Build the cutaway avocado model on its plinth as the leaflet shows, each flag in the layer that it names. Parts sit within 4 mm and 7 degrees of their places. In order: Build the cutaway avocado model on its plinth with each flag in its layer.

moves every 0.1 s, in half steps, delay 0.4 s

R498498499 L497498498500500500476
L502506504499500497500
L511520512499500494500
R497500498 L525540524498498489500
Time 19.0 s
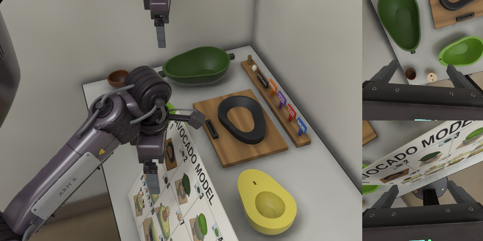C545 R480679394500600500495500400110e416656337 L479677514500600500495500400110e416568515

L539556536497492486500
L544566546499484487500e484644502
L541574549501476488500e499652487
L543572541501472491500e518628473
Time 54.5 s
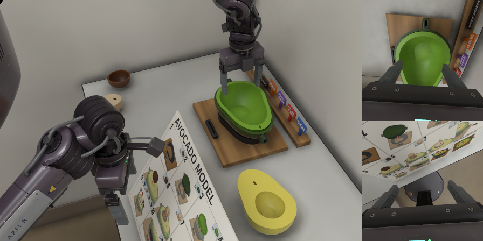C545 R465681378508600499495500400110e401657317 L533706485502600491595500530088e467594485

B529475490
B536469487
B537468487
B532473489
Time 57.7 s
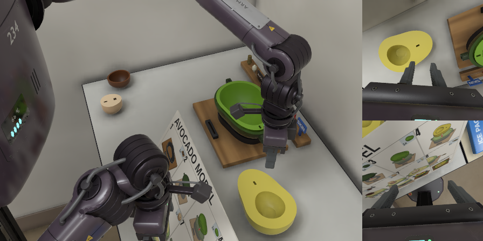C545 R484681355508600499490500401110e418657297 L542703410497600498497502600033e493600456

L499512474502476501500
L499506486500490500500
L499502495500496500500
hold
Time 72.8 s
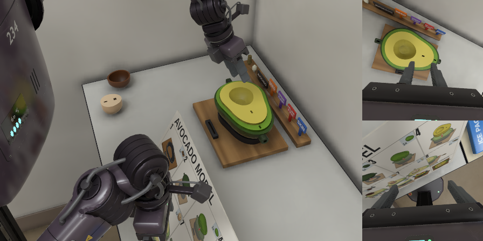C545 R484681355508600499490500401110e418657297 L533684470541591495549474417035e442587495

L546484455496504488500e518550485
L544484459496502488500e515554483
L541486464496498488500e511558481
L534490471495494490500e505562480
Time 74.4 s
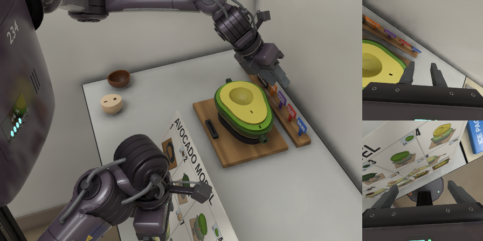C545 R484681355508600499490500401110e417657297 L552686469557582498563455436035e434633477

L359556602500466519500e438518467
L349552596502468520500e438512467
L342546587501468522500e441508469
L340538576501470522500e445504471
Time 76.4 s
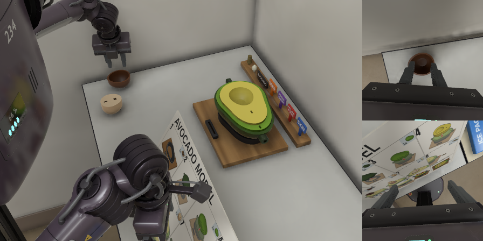C545 R484681355508600499490500401110e418657297 L438716531498597526600500507035e390639453

L501498498
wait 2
L499498497500500500487
L499500497
hold
L498500499
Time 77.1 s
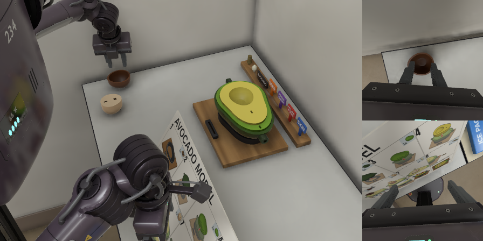C545 R484681355508600499490500401110e417657297 L439716531498597526600500507035e390639453

hold
L498498496497494501500
L497500493494488499500
L497508493491482499500
L495522492491478499500
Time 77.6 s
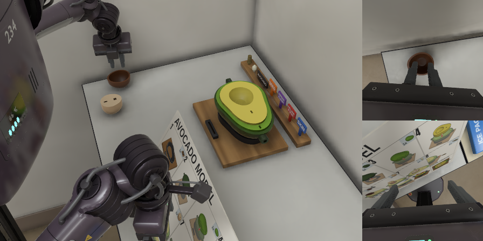C545 R484681355508600499490500401110e417657297 L439717530498597526600500507022e390639453

L496540495494484499500
L498552496496492500500
L498544496498496499500
L498528499501498498532
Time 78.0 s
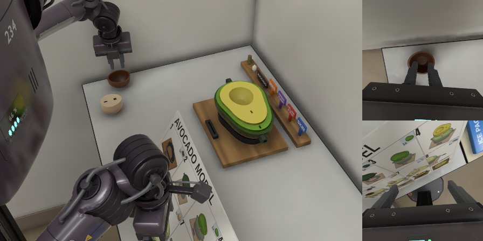C545 R484681355508600499490500401110e417657297 L438718529496598520598500518022e395641454

L497514498
L499504497
hold
L498498499
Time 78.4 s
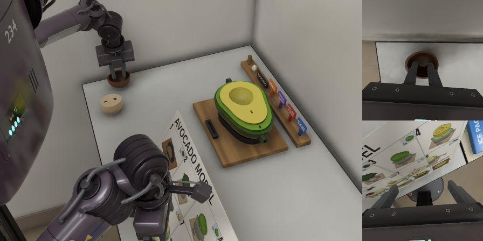C545 R484681355508600499490500401110e417657297 L438728529496598517597500524022e397642455

hold
hold
hold
hold
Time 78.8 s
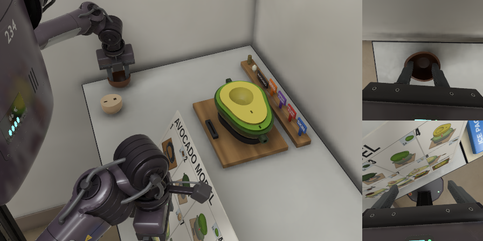C545 R484681355508600499490500401110e417657297 L438730529496598518597500524042e397642455

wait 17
L498484499
L502470497
L519466492507494497500
L540466487513484494500
L563464480519474492500
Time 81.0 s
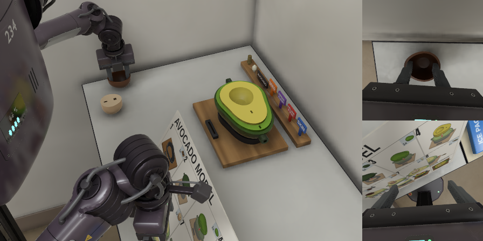C545 R484681355508600499490500401110e417657297 L438729529496598518597500524043e397642454

L581462474523466488500
L590462470524462487500e505514480
L590464468520462486500e510508495
L589466469517462487500
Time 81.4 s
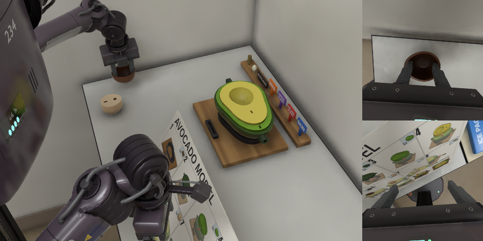C545 R484681355508600499490500401110e417657297 L449720526497596528592492538043e397645449

L588466467515460486500
L589466465512460484500
L588468462509460485500
L587468461505460484500
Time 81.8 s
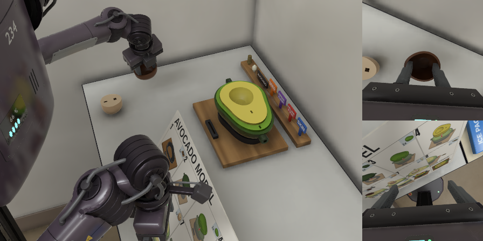C545 R484681355508600499490500401110e418657297 L467714520496592540578478558043e399647446

L588470459502462485500
L589470458498462485500
L587470457496460484500
L586472454490458485500
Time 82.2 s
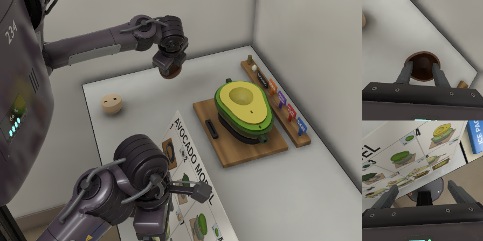C545 R484681355508600499490500401110e418657297 L487707512493589544553466577043e409649450

L585474451485458486500
L587478445479458488500
L585482444475458492500
L578490444467458497500
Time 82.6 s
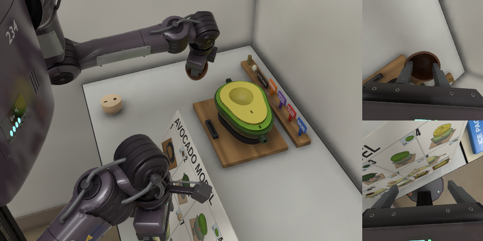C545 R484681355508600499490500401110e418657297 L507701503491592538523464591043e426651452

L568498445464462502500
L548512454469472505500
L526520472478484505500
L508518484487492502500
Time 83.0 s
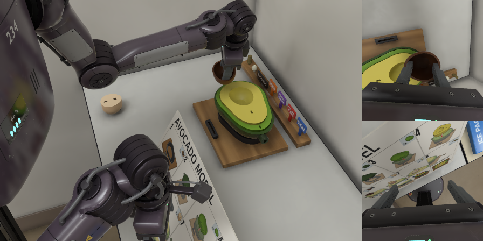C545 R484681355508600499490500401110e418657297 L528698489486598512486487598043e450650447

L499510495
L497504498500500500500
L498500499
hold
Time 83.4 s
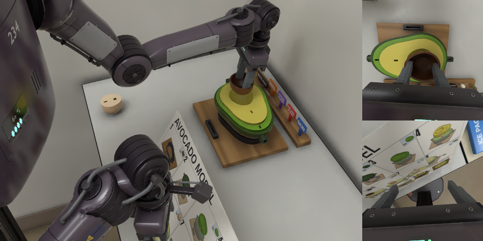C545 R484681355508600499490500401110e417657297 L533702484483598495474500597043e463646444

hold
hold
hold
hold
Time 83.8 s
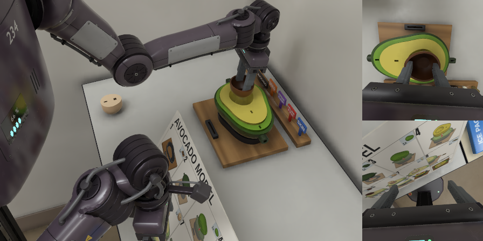C545 R484681355508600499490500401110e417657297 L533702484482598495475500597043e463646444

L495496497
hold
hold
hold
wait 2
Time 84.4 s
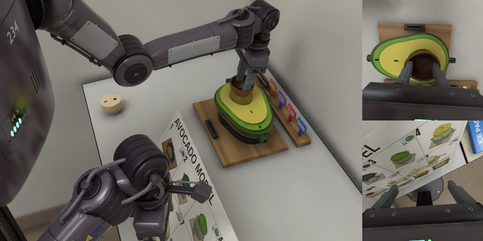C545 R484681355508600499490500401110e417657297 L533702484482598495475500597043e463646444

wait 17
L498500499
L498514499
L499528497
L498534496
L498534496
L497526498
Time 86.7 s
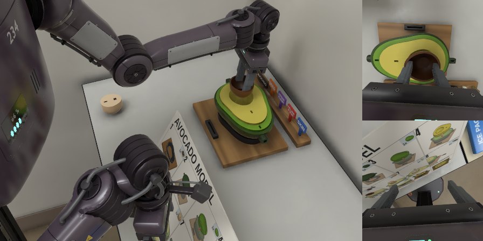C545 R484681355508600499490500401110e417657297 L533704484482598495475500597043e463646444

L497516498
L498506499
L498500499e510494499
Le510496499
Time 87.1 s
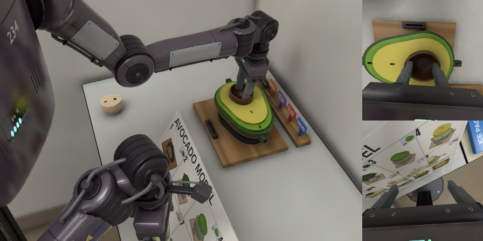C545 R484681355508600499490500401110e417657297 L533712484482598495475500597043e464645443

hold
hold
L498498499501500498490
L498498499501500498490
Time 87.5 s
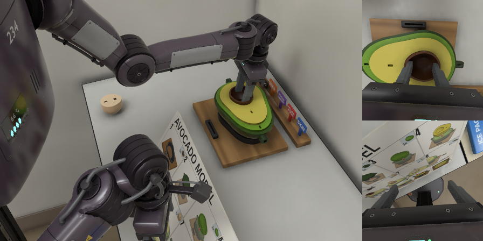C545 R484681355508600499490500401110e417657297 L533712484482598495475500597043e465645443

L497498498500500500490
hold
L498498499500500500493
hold
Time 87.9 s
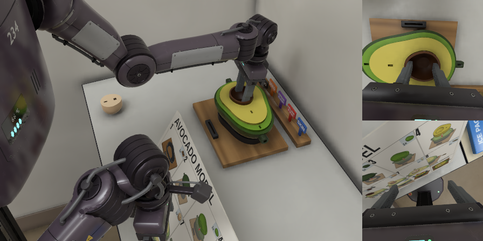C545 R484681355508600499490500401110e418657297 L533712484483598496475500597043e465645443

hold
hold
hold
hold
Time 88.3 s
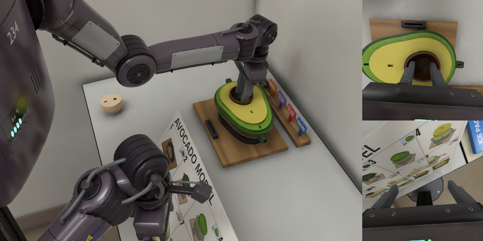C545 R484681355508600499490500401110e418657297 L533713484482598496475500597033e465645443

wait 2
L498488499
L497480498
L497474498
L498468499503502499500
L500462507514510497500
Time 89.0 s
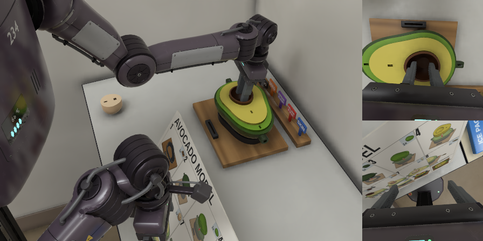C545 R484681355508600499490500401110e418657297 L533712484482598495475500597026e465645443

L498462515526518492540
L495466523537528489540
L493472531546536490540
L490478532549540492540
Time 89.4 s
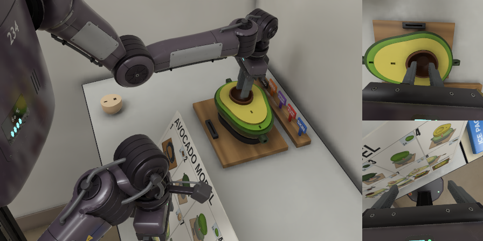C545 R484681355508600499490500401110e418657297 L533706484483599498476498597026e462646444

L487482529549540497540
L483484527548540501535
L479486527548542506500
L473488526547542512500
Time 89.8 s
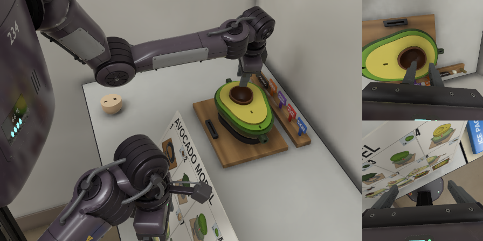C545 R484681355508600499490500401110e418657297 L533700490493595531498469595030e448649451

L467488524546540516500
L461490523545538522500
L455492520545538527500e516420566
L450494517540538531500
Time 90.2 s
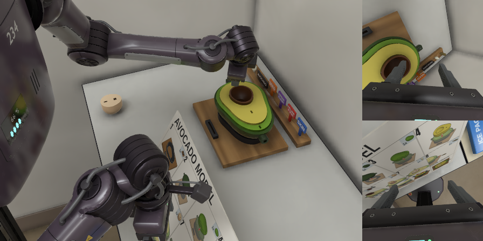C545 R484681355508600499490500401110e418657297 L528696497508574566531435569072e436641469

L447496515536534533500
L443498513529530534500
L440500511525530536500
L439504505521530538500
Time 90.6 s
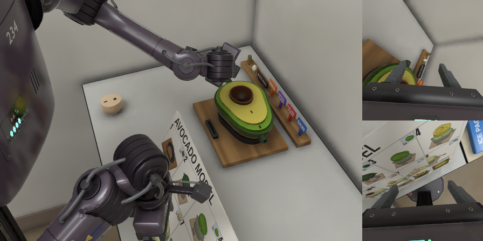C545 R484681355508600499490500401110e418657297 L520695502517554582556426537072e438623485

L439504505517526538500
L435508503514526539500
L432508501510526541500
L426508500506528544500
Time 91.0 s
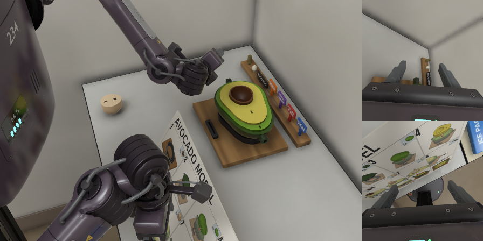C545 R484681355508600499490500401110e418657297 L508695505526541587580440505072e443608491

L422510497501528540500
L423510496498528538500
L415514493495532544500
L408516494488536547500
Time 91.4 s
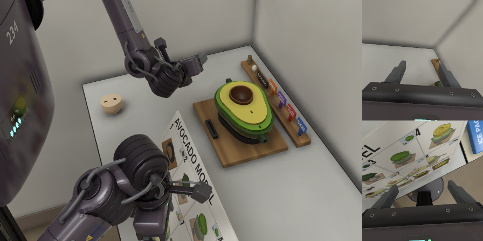C545 R484681355508600499490500401110e418657297 L495696506531542585593467482072e444598494

L400518491482540545500
L400520488478540545500
L403522486472540542500
L404524482467540539500
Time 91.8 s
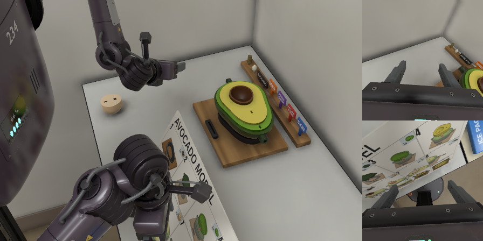C545 R484681355508600499490500401110e418657297 L478699506535555576592496460072e437589496

L403524479463540534500
L406526478458538531500
L418524481461532526500
L438522483468524518500
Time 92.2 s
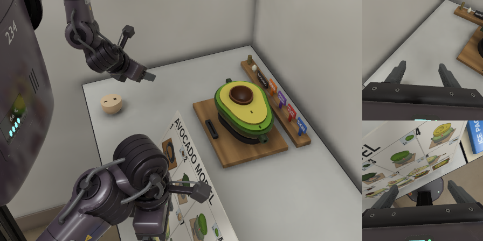C545 R484681355508600499490500401110e418657297 L454705503532581549570514430072e428574496

L459520487478514510500
L479514492488506504500
L490508497
L497502498
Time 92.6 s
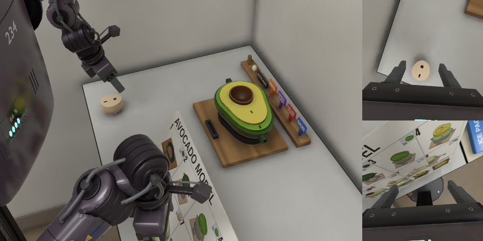C545 R484681355508600499490500401110e418657297 L438710500524595520550505413072e427569495

L499498497500500500500
hold
hold
L498500499
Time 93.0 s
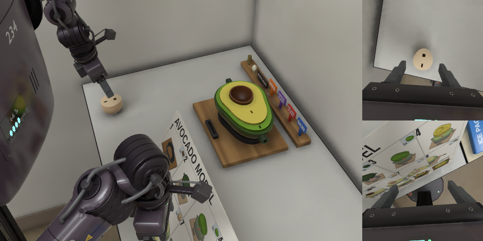C545 R484681355508600499490500401110e418657297 L434713498522597511546500411072e428570496

hold
L501502498498504503500
L503506499495508509500
L503522499496510511500
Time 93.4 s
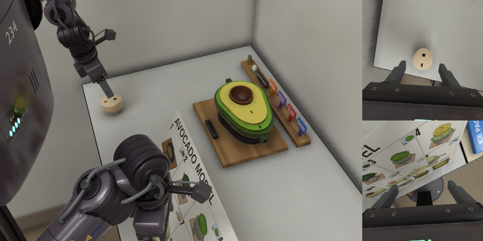C545 R484681355508600499490500401110e418657297 L434713498521597511546500411072e428570496

L503538499497510510500
L503548499
L500548500499502502500
L497536498
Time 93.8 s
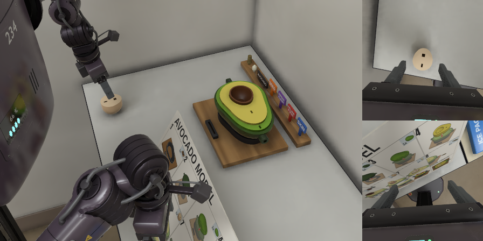C545 R484681355508600499490500401110e418657297 L434715498517598507541500409072e428572496

L497522498500500500460
L497510498500500500460
L498502499502500501460
hold
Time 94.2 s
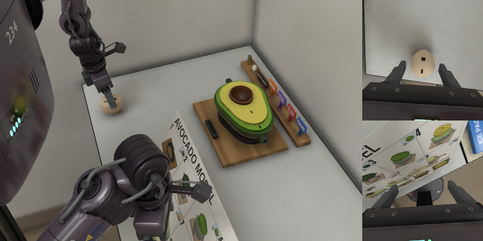C545 R484681355508600499490500401110e418657297 L435725499514599505539499408072e433581497

L499500497500500500460
L498498499500500500490
L498498499500500500490
L498500499501500498490
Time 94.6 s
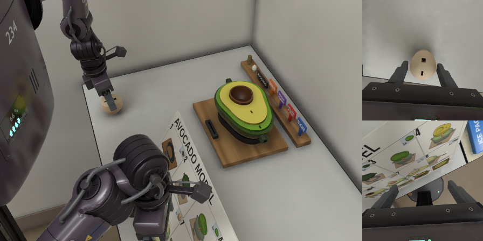C545 R484681355508600499490500401110e417657297 L435727499514599506539500408056e433583496

hold
hold
hold
hold
hold
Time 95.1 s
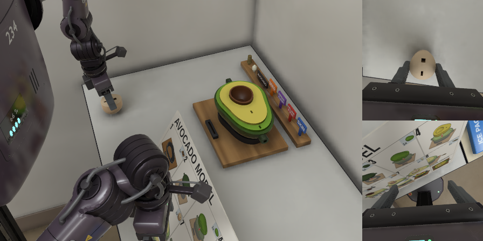C545 R484681355508600499490500401110e418657297 L435727499515599506539500408056e433583496

L498484499
L502470497
L523462493498508499500
L549460488494518499500
L570460484492528498500
L587460483493536496500
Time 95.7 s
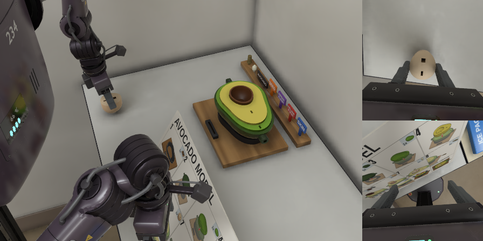C545 R484681355508600499490500401110e418657297 L435724499514599506539500408056e432580497

L595462482496542495500e488482497
L596464481496544495500e487492499
L597464482498544496500
L596464483498544496500
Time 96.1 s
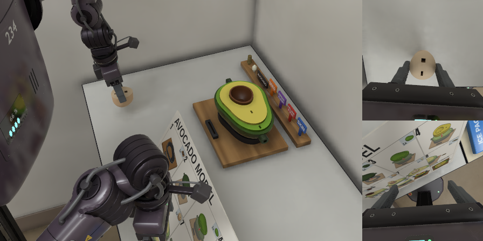C545 R484681355508600499490500401110e418657297 L450716496517599498519495402056e429572496

L596466483498544496500
L597468482500546496500
L596468483503546495500
L596468483503548495500
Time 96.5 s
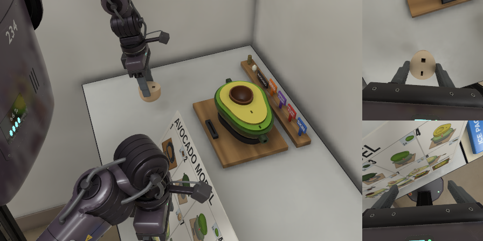C545 R484681355508600499490500401110e417657297 L472708492517598490485492401056e428571496

L595468485502548497500
L597470486504548498500
L597474486505550499500
L596476488507552500500
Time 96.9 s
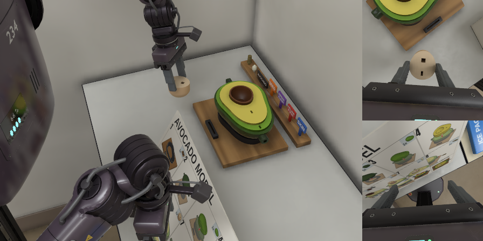C545 R484681355508600499490500401110e417657297 L494701489516598485451494413056e432576496

L595482490507552500500
L589488488507550500500
L569500490509540501500
L546510493507528500500
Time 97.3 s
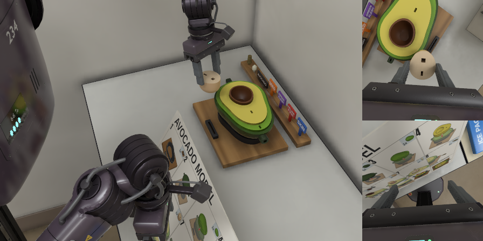C545 R484681355508600499490500401110e417657297 L516696486510598483422497438056e444589495

L521514496504516500500
L503510499
L497504501
hold
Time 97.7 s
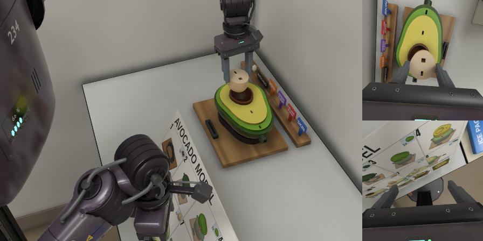C545 R484681355508600499490500401110e417657297 L532696484505599485407499464056e460600488

hold
hold
hold
L497514498
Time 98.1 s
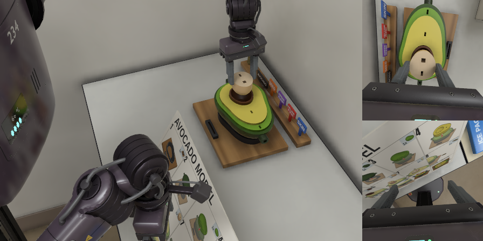C545 R484681355508600499490500401110e417657297 L533698484504599486406499467056e462601486

L497530498500502500500
L498538496e518514485
L499536497
L498528499
L495518497
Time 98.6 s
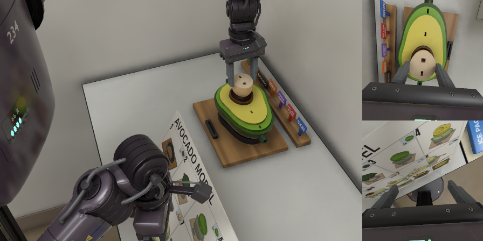C545 R484681355508600499490500401110e417657297 L533701484504599486406499467056e463603485

L497506498
L497500498498500499513
hold
L497498498500500500500
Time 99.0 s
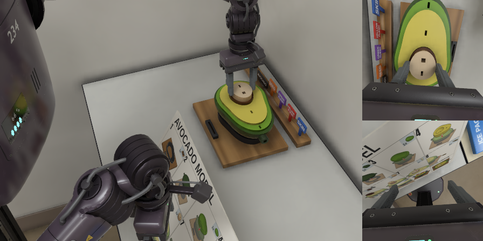C545 R484681355508600499490500401110e417657297 L533708484504599486405499468056e465605483

hold
hold
hold
hold
